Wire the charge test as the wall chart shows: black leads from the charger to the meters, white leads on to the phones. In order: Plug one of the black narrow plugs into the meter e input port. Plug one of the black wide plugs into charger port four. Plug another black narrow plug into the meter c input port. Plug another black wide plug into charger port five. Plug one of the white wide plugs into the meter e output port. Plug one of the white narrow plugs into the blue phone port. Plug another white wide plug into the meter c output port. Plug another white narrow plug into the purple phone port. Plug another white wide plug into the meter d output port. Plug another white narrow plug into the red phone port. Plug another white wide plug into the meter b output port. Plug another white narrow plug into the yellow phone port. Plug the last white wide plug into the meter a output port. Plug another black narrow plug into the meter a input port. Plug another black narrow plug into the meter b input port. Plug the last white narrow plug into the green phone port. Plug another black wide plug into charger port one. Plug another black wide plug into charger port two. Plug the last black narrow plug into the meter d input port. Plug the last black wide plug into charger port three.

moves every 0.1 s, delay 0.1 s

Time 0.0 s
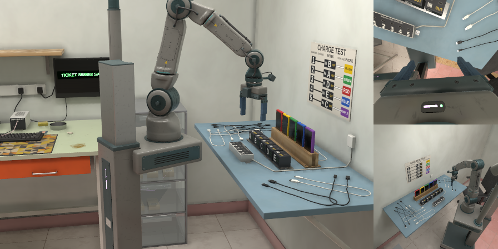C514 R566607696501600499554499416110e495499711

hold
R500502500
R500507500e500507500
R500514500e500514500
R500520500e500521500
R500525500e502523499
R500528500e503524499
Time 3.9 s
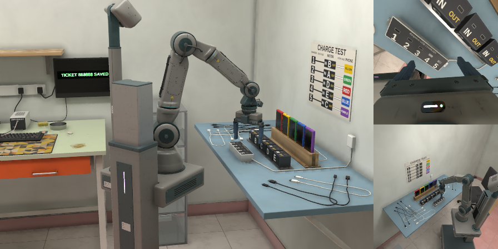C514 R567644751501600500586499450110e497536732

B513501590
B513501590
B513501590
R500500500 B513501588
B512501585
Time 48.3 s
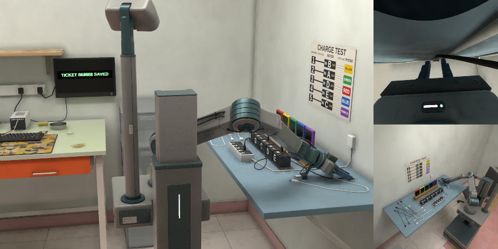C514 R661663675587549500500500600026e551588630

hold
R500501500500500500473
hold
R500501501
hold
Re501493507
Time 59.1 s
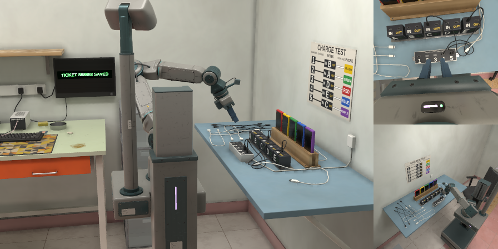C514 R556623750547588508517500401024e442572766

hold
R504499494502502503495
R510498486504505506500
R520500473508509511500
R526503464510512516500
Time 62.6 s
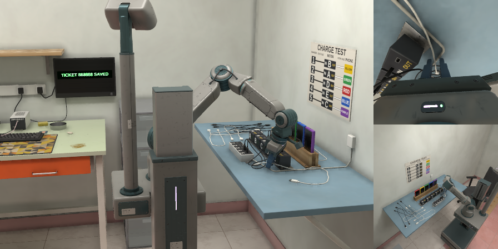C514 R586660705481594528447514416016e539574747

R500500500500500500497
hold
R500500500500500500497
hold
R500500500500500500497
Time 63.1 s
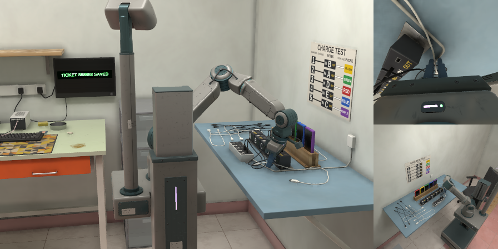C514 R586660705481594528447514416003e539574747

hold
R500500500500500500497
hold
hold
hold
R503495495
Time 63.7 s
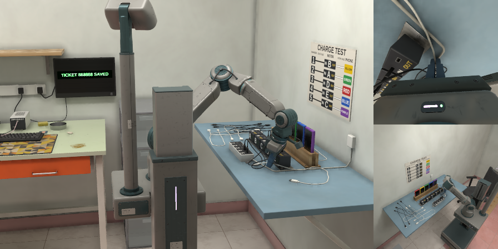C514 R586660705481594528447514416002e539574747

R507490488499498500500
R511486476497493501500
R512486466496487503500
R505495456494482504500
R497506454493479505500
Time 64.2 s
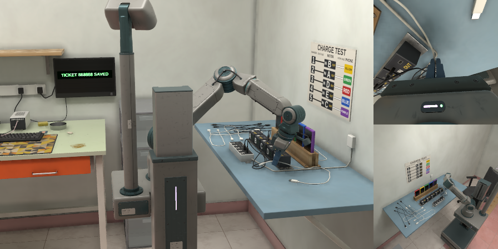C514 R591655692474594520460508409002e546576741

R492515463494482504500
R492518475495487503500
R495515487497493502500
R497510495499497501517
R500505499
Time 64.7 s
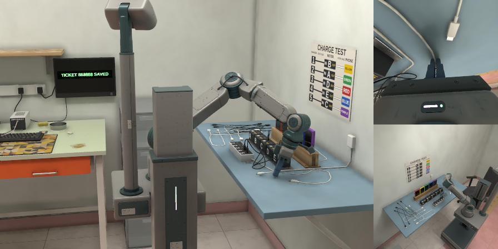C514 R588662681466594507479500402005e551581739

hold
hold
R500499500
R501495500
R503490499
R506481499
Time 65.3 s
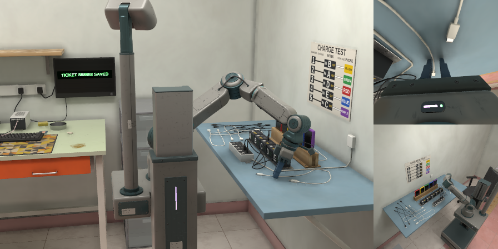C514 R588662681467594508479501402019e550581738

R507474498
R507468499
R506466498
R505471499
R503479499
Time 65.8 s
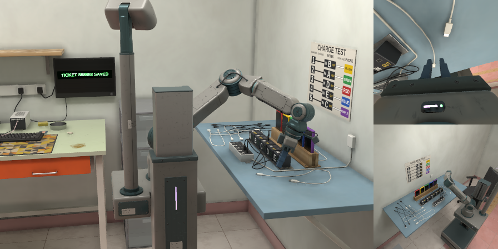C514 R591647680467594508479500402019e548576736

R501489500
hold
hold
hold
R501493500
R500484500
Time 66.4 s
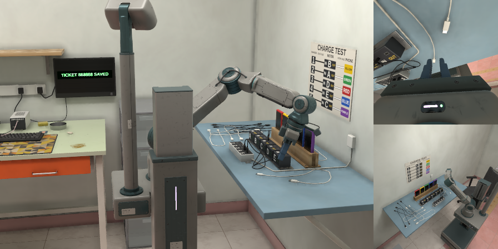C514 R592643680466594508479501402019e548575735

R500470500
R500461500e490484493
R500464499
R500475499
R500489500500500500500
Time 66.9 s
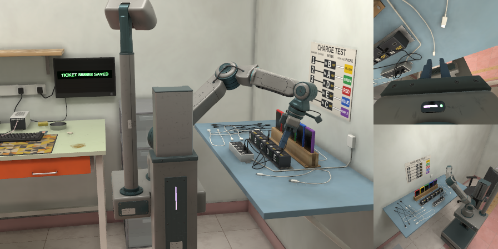C514 R592628680467594508479500402019e544569732

hold
hold
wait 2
R501500500
R503502500501499498500
R507504499503497495500
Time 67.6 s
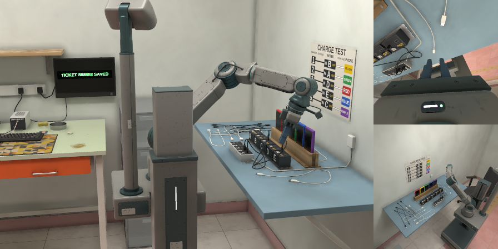C514 R592627680467594508479501402019e544569732

R511506498505496492500
R516507498507495489500
R520509498508495486500
R524509497509494482500
R529508496509494479500
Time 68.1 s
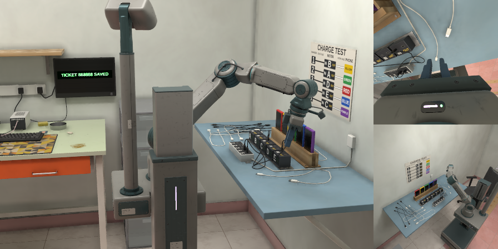C514 R600630679483597516488514402019e544566728

R534504495508494476500
R538501493508495474500
R541496491507497471500
R544491486505499468500e492487478
R544484481503501466500e490485477
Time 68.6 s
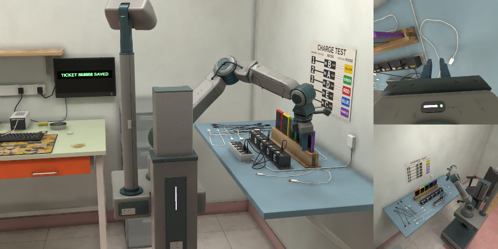C514 R618631676523593529507529404019e542561718

R543477473501504466500e489485475
R540471465498508466500e488485476
R535466457496512466500e485485476
R528463448494517468500e483484476
R519462439493522472500e482484476
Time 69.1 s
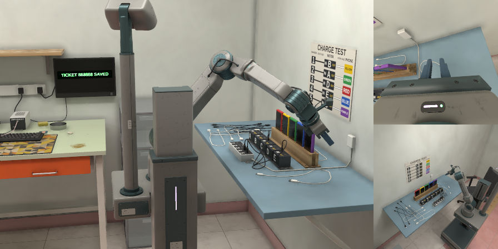C514 R638618660573564522511521403019e536554706

R509465433492526476500e481485478
R499469431492529482500e481487481
R492477435494532488500e483489484
R490485445497532494500e486491488
R491495459501531500500e492495492
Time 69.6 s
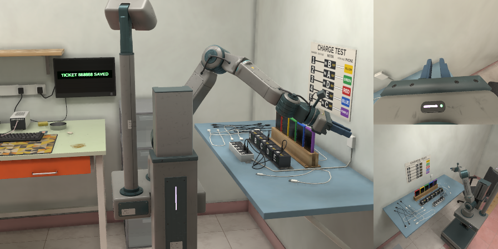C514 R640603628590537476470512405019e528548697

R494501475504528504500e497499497
R498507491508525506500
R502513505511523508500e507504502
R503518514513521510500e512506503
R500525521515519512500
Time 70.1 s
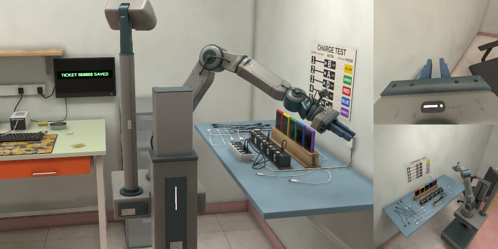C514 R639606620568549445431516430019e529549696

R494529523516518514500
R487535523518518516500
R481539523520516518500
R475542522522514520500
R470541521524512522500
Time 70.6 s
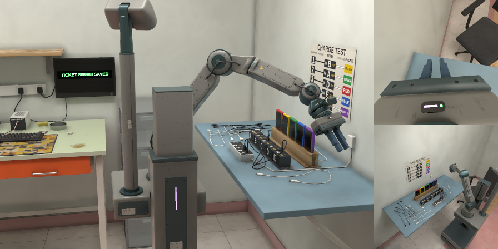C514 R634623631534579449410512458019e536554693

R468539522526511522500
R467534523527508522500
R468527524529506520500
R470520525530504518500
R473513525530502516500
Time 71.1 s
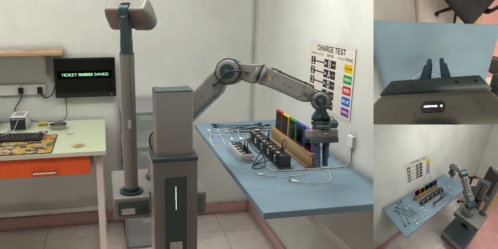C514 R618640643495599489404492473019e543561682

R476505524530500513500
R480498522529500511500
R482493519528499509500
R485490516526498507500
R487487513524497505500
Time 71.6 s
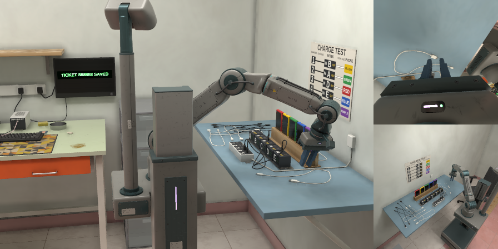C514 R608640655475590536406488467019e546568670

R489485510522497503500
R491485507520497502500
R492486504517498501500
R493487503514498501500
R495489502511498501500e501506494
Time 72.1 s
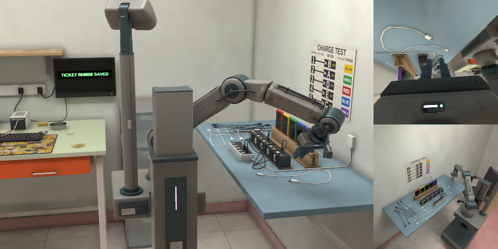C514 R603633659469572563408496460019e546572662

R496492501508499500500e502505496
R498495500505499500500
hold
R500499500501500500500
hold
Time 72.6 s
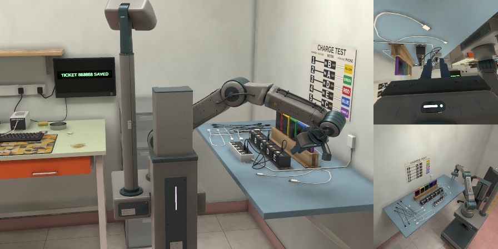C514 R602630659468565569409500458019e546574661

hold
R502507501500499500513
R505515502499497500500
R509527502499494499500
R512537503498492499500
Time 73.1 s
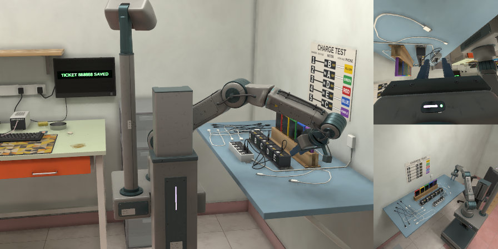C514 R603634660466565568410500456032e549577661

R514544502498491499500
R515544503498491499500
R512535502498493499500
R508523502499496499500
R503511501
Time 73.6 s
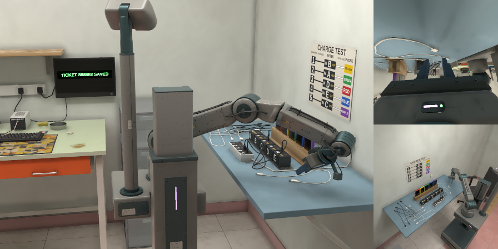C514 R609653661458567561417500444032e558592662

hold
hold
R500499500
hold
R499500502500499500500
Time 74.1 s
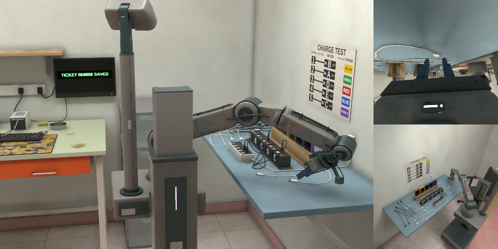C514 R610655661458567561418500443032e558592662

R497501504500496500500
R494503509501494501500
R491505513501491501500
R489509514502491502500
R490511513501493501500
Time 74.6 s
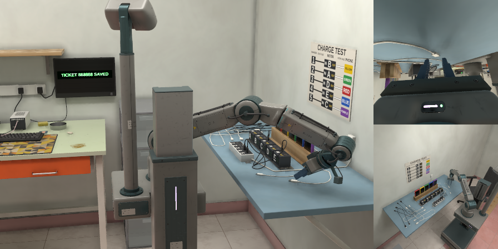C514 R607657666451566557425500434032e559591665

R492513509501496501500
R495511506
R497510503
R499506501
R500503500
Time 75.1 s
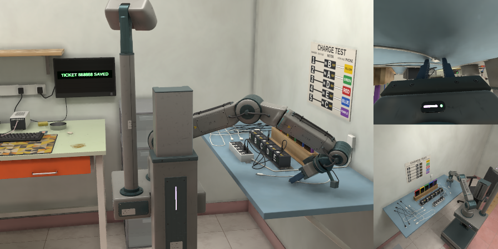C514 R604662668448565556427500432032e559591666

hold
R500502500500500500468
hold
hold
hold
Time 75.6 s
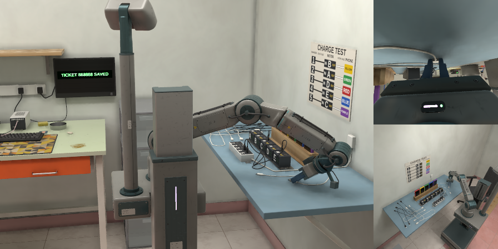C514 R604662668448565556427500432015e560591666

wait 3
R500501500
R500496500
R500488501
R500477502500499497500
R499469505500499494500
R498467510500498486500
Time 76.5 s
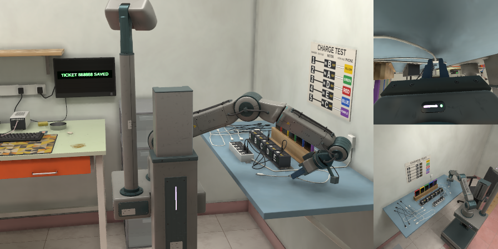C514 R604655669450567555428503431015e557585667

R497470516501496480500
R497475520500494475500e465448511
R497481522499493473500
R497484523498493472500
R496486524497492472500
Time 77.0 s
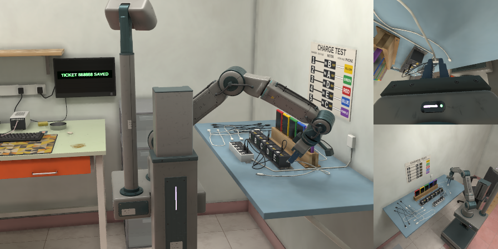C514 R603643680479584551444533423015e540561673

R497487524495491472500
R497487524494491472500
R497487524492490472500
R497488525491490472500
R497489525489490473500
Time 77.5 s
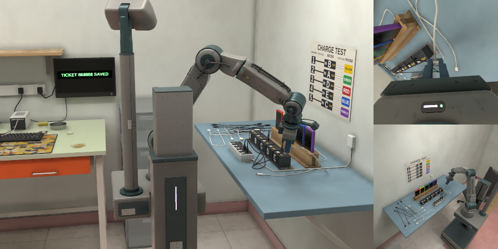C514 R601637691511591540474542413015e518544684

R497489524488490474500
R497490522486490475500
R497491522485491476500
R497493522484491478500
R497496522484492479500
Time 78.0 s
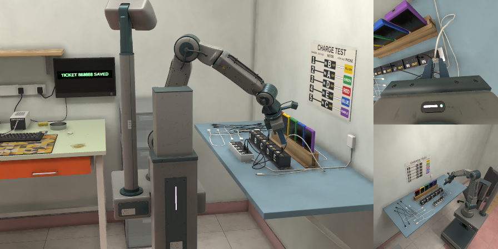C514 R599632702544587523505524403015e498536694

R499502520484492481500
R501508517486494484500
R507515513490496489500
R511519508495498494500
R512518504498499498500
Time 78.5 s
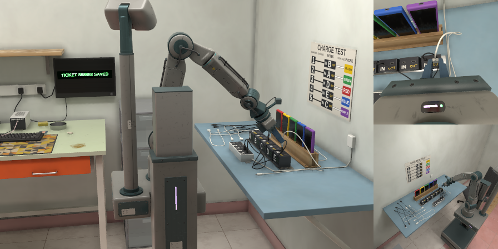C514 R601637710562577512517501402015e497536697

R509513502
R504506501
hold
R500500500
hold
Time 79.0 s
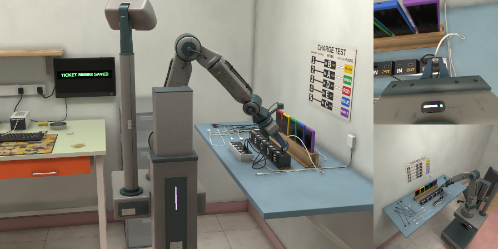C514 R603640711563577511518500402015e501537696

hold
R501502501499500499500
R501504503
R501507503
R500508501
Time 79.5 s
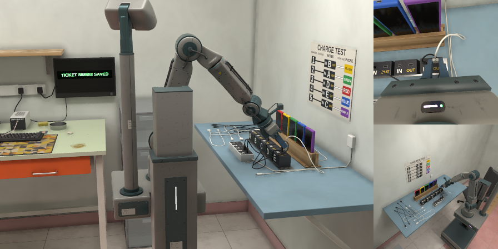C514 R604642712563577511518499402015e503537697

R500507499
hold
R500501499
R500500499
R500500498
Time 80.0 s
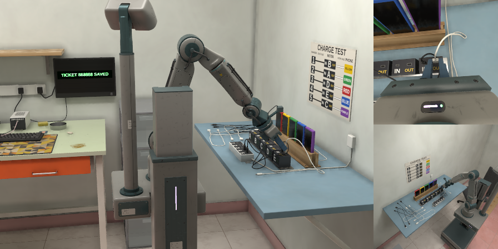C514 R604644711563577511518499402015e504538695

hold
hold
hold
R501502500
R500504500
R500507500
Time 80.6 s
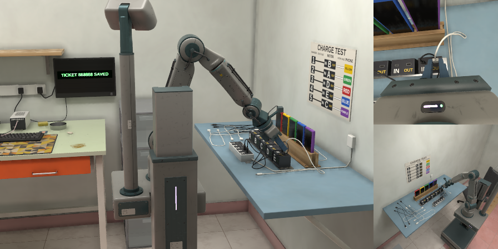C514 R604644711563577511518499402015e505538695

R500510499
R500514499
R500518499
hold
hold
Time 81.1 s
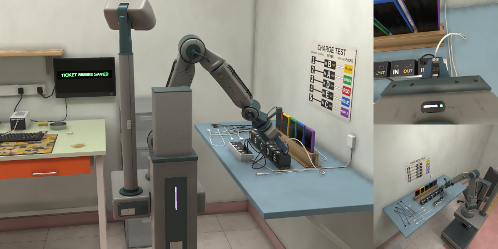C514 R604645711566574511517499401015e506538692

R498513500
R498509500
R498507499499500504500
R498505499
hold
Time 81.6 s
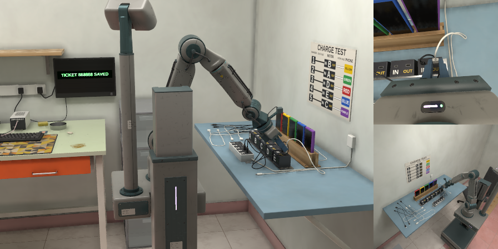C514 R604645711565575510517499401015e505538694

hold
R498500499
R498496498
R499497499
R499502500
